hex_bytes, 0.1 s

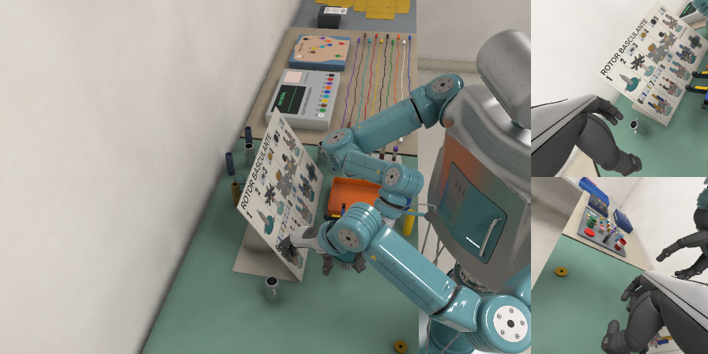R 201 898 646, 1 100 0, -75 1 -66, 25, tips 17 19 106, 17 75 108, 6 44 74. L 49 808 589, 0 100 0, 85 0 -53, 68, tips 15 -5 125, 23 -88 125, 6 -88 125. Base. Camera 1020, -4 68 73, 100 6 0

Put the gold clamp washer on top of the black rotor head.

8E384F8AE806811831BC0800800800800800800800800800800800800800800800485800800800800800800800800800800800800
